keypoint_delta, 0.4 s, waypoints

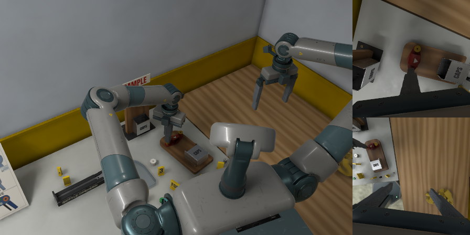R 413 928 1070, 0 100 0, 93 0 37, 128. L 21 1184 1092, 0 100 0, 92 0 -39, 0. Base. Camera 1239, 3 69 72, 100 -5 0

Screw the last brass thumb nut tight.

R500500501500500499500500499 L499507500485499486517500510 B500500500
